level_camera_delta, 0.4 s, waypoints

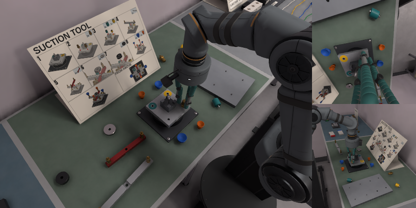R 102 588 427, 0 100 0, 97 0 -22, 22. Camera 675, 0 82 58, 100 0 0

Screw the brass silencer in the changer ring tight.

R500500501500391500500
